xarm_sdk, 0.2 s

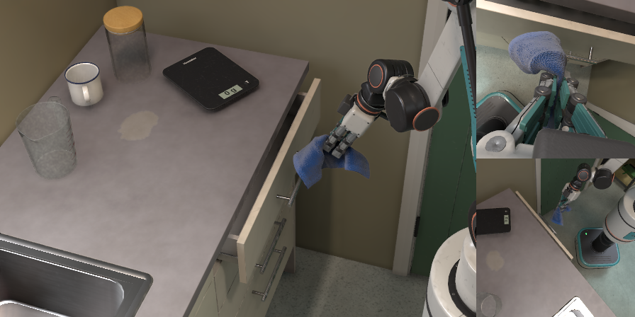R -14 -529 948, 25 -36 -90, -83 -56 0, 5. Camera 853 493 2198, -37 -62 -69, -83 55 -5
arm.set_servo_cartesian([-13.7, -528.6, 947.8, 179.9, -26.0, -55.6])
arm.set_gripper_position(37)

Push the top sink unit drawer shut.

arm.set_servo_cartesian([-14.4, -528.8, 936.5, 180.0, -26.0, -55.9])
arm.set_gripper_position(0)
